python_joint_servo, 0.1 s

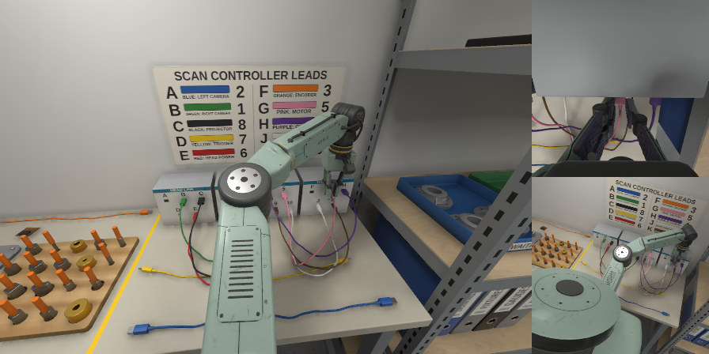R joints -4 108 86 60 -103 -101 -58, 791 -289 109, 3 0 -100, 0 -100 0, 16. Torso joints 597. Base. Camera 246 -10 491, 86 -10 -49, -11 -99 0
arm.servo_j([-0.074, 1.892, 1.502, 1.049, -1.790, -1.767, -1.006])
arm.gripper.move(0.016)
torso.move(0.597)
base.move(0.000, 0.000, 0.000)

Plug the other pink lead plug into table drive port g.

arm.servo_j([-0.078, 1.892, 1.499, 1.059, -1.790, -1.766, -1.010])
arm.gripper.move(0.000)
